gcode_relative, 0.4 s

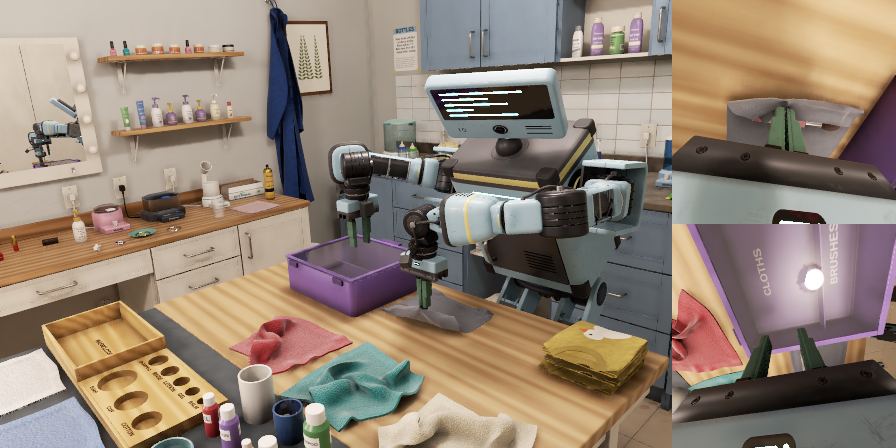R 497 -215 180, -1 -1 -100, -100 0 1, 37. L 495 10 66, 0 1 -100, 0 -100 -1, 2. Base. Camera 1397 818 619, -60 -75 -27, -77 64 -7

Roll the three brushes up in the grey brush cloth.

T2 G91 G1 X28.1 Y-3.5 Z-0.5 A0.0 B0.0 C0.0 S1.9
